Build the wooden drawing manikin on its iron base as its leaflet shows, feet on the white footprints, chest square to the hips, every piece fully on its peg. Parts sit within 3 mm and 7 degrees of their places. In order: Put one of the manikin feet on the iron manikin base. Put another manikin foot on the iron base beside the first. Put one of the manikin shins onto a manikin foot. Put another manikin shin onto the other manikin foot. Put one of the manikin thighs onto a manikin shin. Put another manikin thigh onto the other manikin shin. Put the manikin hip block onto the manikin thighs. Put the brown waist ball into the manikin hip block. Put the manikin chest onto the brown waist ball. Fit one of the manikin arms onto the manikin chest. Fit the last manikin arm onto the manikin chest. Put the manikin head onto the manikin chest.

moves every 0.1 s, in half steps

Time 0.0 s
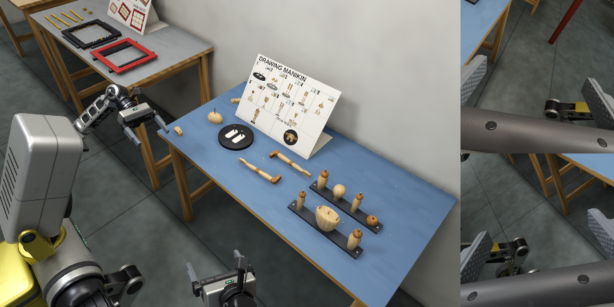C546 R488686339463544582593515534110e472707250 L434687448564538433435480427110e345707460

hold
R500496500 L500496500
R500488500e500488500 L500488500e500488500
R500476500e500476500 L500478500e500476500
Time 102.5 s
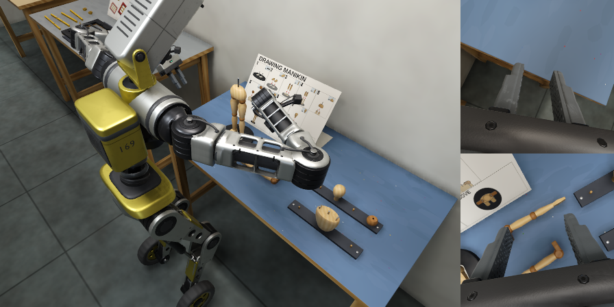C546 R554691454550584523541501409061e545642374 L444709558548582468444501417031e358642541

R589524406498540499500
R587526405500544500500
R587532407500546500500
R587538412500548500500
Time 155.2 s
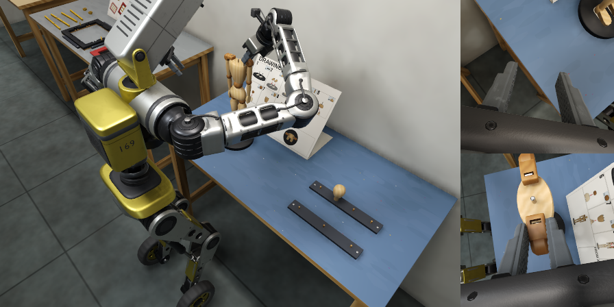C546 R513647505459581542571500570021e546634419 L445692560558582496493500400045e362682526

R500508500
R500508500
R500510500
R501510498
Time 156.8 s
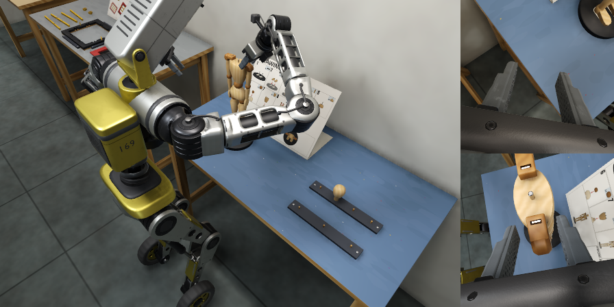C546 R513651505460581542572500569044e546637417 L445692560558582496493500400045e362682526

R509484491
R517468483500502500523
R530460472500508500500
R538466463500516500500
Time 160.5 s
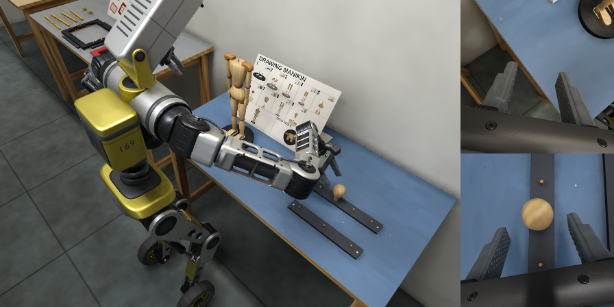C546 R591724427551578464443500418067e544660380 L445692560558582496493500400045e362682526

R523536485
R522536483
R520534485
R515526489
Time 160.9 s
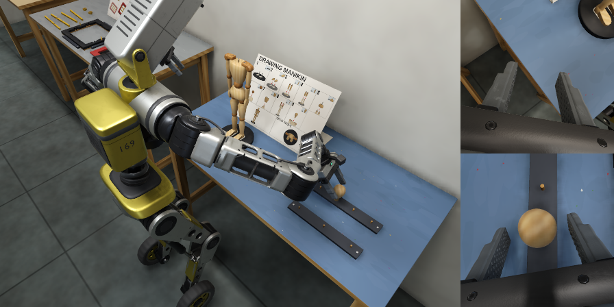C546 R596731423551578464443500418067e543663380 L445692560558582496493500400045e362682526

R510516493
R505508496
hold
hold
hold
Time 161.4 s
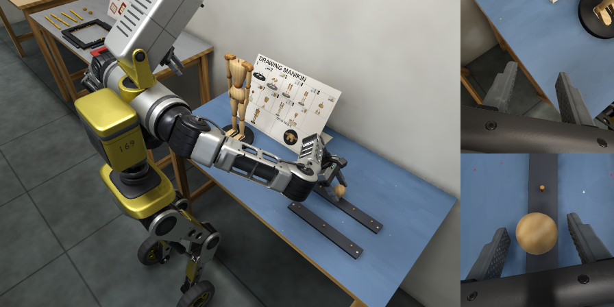C546 R597733423552578464443500418067e543663381 L445692560558582496493500400045e362682526

R500498500500500500460
R500498500500500500460
R502500501500500500460
R502500501500500500490
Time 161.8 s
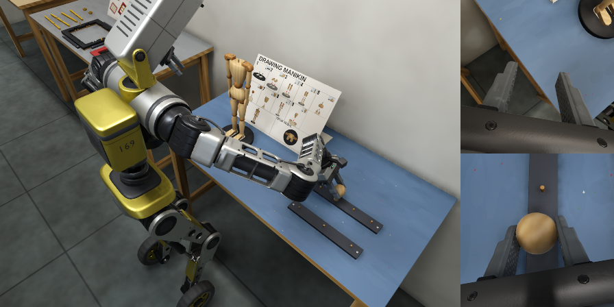C546 R597733423552578464443500418040e543663381 L445692560558582496493500400045e362682526

R500492500501500498490
R500476500501500498490
R500458500500500500500e507476493
R499448502
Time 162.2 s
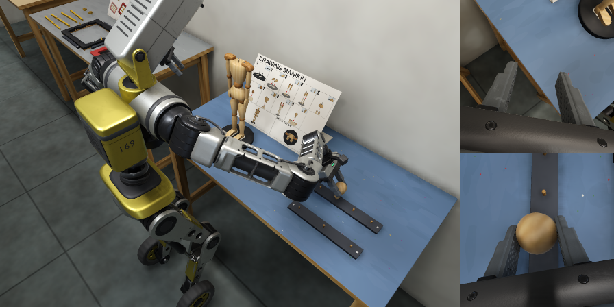C546 R597728423552578464443500418040e543661379 L445692560558582496493500400045e362682526

R494436508499492502500
R483420520500480503500
R472406536501466506500
R463402549501454508500
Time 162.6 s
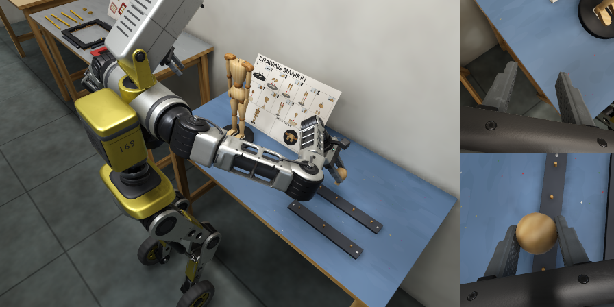C546 R593711427555579473456500410040e544654374 L445692560558582496493500400045e362682526

R457400558500446510500
R453400560500444510500
R450402560500444510500
R449404562501444508500
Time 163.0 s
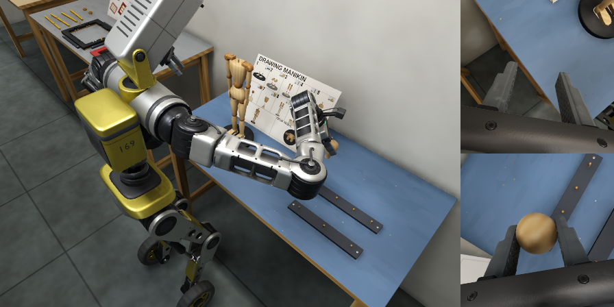C546 R583689440556583496496498400040e544647370 L445692560558582496493500400045e362682526

R446404562501444508500
R443406563499444509500e509466519
R439408565499446509500
R438410567498446506500
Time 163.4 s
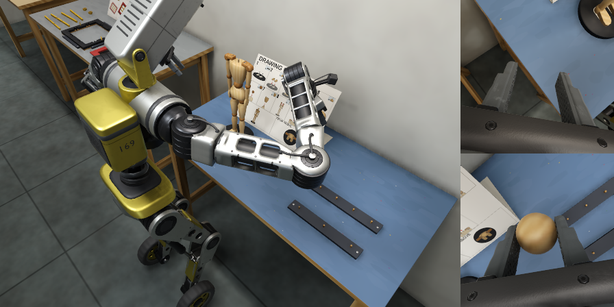C546 R571669454547586518537499407040e545640374 L445692560558582496493500400045e362682526

R437414565499446504500
R434414566499446504500
R430418568498448503500
R426426573499448502500
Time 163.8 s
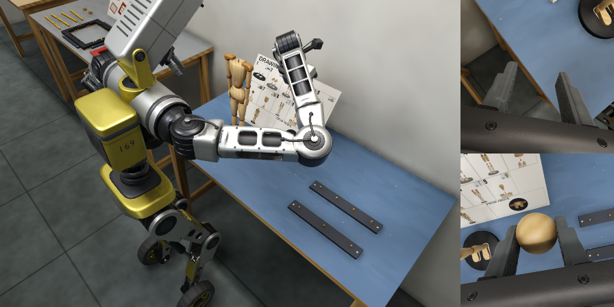C546 R556650468534588533571499429040e548634386 L445692560558582496493500400045e362682526

R423434578502450501500
R421442581503454500500
R418450584507456497500e493468576
R417458586510458497500
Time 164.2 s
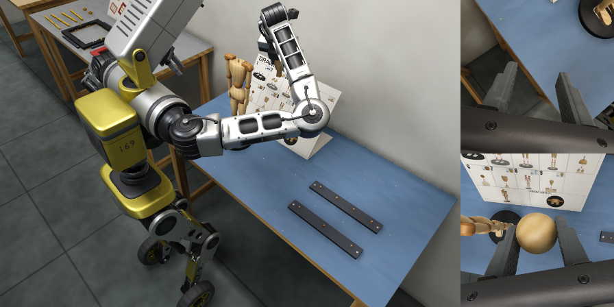C546 R539637486520587545591500459040e548627403 L445692560558582496493500400045e362682526

R414468587510462497500
R412478590511466498500
R411486591514468498500
R413494588517472497500
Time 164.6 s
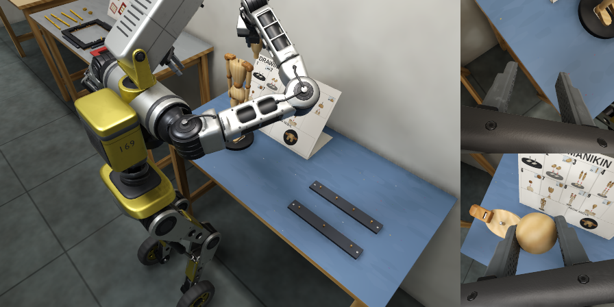C546 R520632505509583555599500485040e544623420 L445692560558582496493500400045e362682526

R425506579516478499500
R438518564510486500500
R456524545507492500500
R474522526
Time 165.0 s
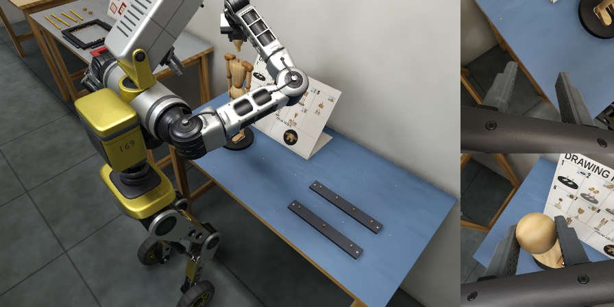C546 R506635519502578562600500497040e539625431 L445692560558582496493500400045e362682526

R489516512
hold
hold
hold
hold
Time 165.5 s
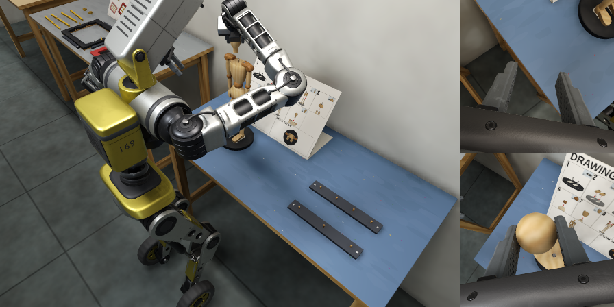C546 R504637521502578563600500497040e539626432 L445692560558582496493500400045e362682526

hold
R502500497
R503500492
R504502491
R504502491
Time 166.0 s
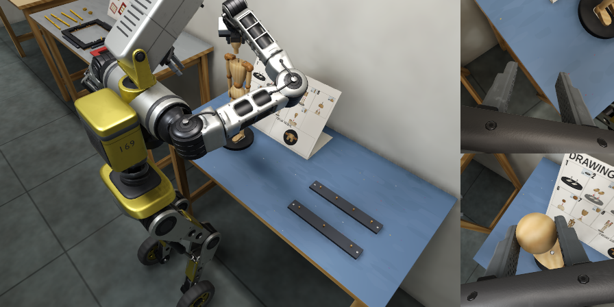C546 R505637520502578563600500497040e540626431 L445692560558582496493500400045e362682526

R504502491
R504502491
R503502492498500499500
R501500491
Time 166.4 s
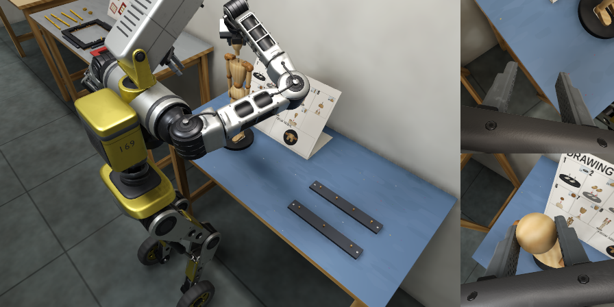C546 R506637518502578563600499497040e540627429 L445692560558582496493500400045e362682526

R501500491
R504500491
R504502491
R504502491
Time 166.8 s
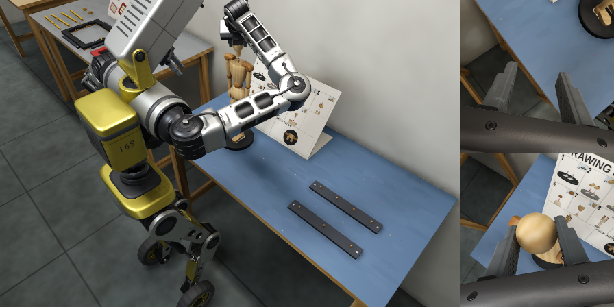C546 R506638516502578563600499497040e541627428 L445692560558582496493500400045e362682526

R504502491
R503502492
R501504496
R501508498
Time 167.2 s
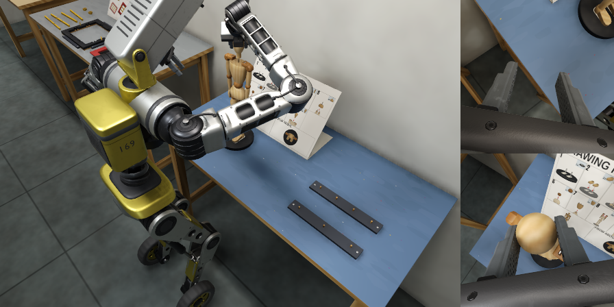C546 R507638514502578563600499497040e542628426 L445692560558582496493500400045e362682526

R500512500
R500512500
R500510500
R500510500
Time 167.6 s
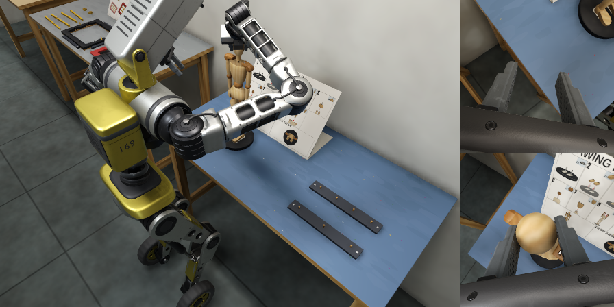C546 R507641514502578563600499497040e542629426 L445692560558582496493500400045e362682526

R500512500
R500512500
R500510500
R500510500
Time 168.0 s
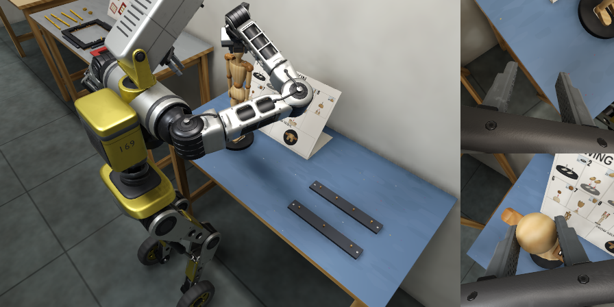C546 R507643514502578563600499497040e543631426 L445692560558582496493500400045e362682526

hold
hold
R500500500
hold
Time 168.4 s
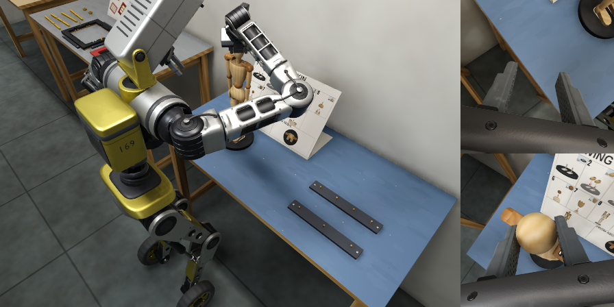C546 R507643514502578563600499497040e543631425 L445692560558582496493500400045e362682526

hold
hold
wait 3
R500500500500500500525
hold
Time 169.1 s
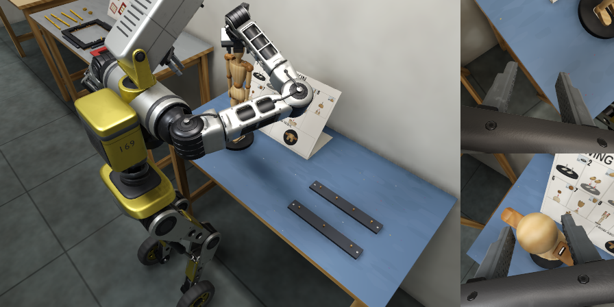C546 R507643514502578563600499497065e543631426 L445692560558582496493500400045e362682526

hold
hold
R500498500
R500486490
R499472477500500500540
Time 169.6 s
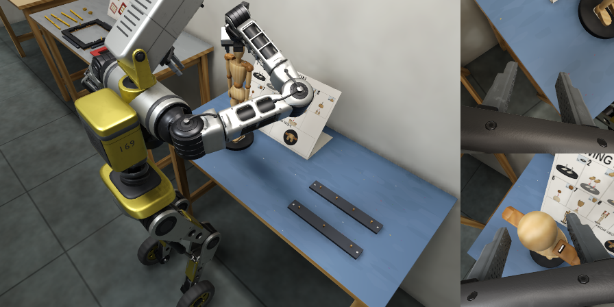C546 R507641513502578563600499497065e543630425 L445692560558582496493500400045e362682526

R499458463500500500540
R501454450500498500537
R507464424500494500500
R512478400500488500500
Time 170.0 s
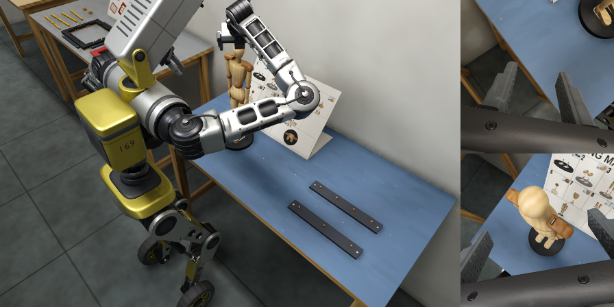C546 R508633499501578563600499500110e545627418 L445692560558582496493500400045e362682526

R515492388497486500500
R516500391497486500500
R513506409500488500500
R507508427500492500500
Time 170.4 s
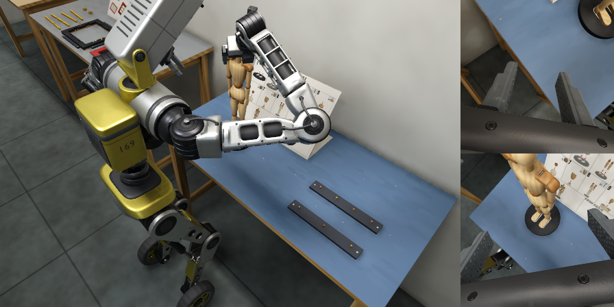C546 R511632477495577563600499510110e549631397 L445692560558582496493500400045e362682526

R503508451497494500500
R501506471497496500500
R500502486
R501500496
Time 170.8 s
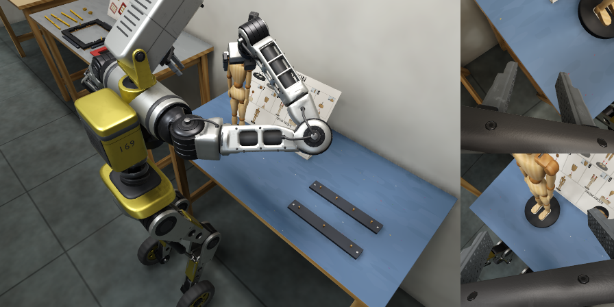C546 R511633471493578562599499512110e548633390 L445692560558582496493500400045e362682526

hold
hold
hold
hold
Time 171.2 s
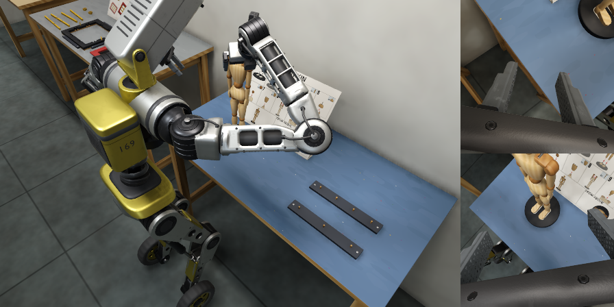C546 R511633472493578562599499512110e548633390 L445692560558582496493500400045e362682526

hold
hold
hold
hold
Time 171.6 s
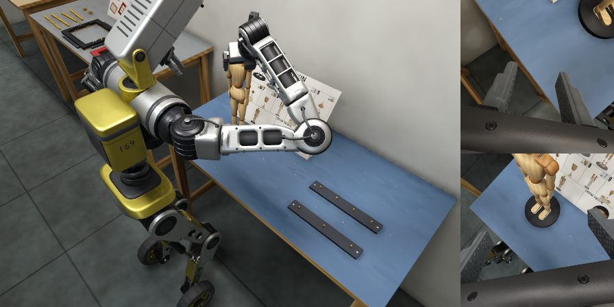C546 R511633472493578562599499512110e548633390 L445692560558582496493500400045e362682526

done
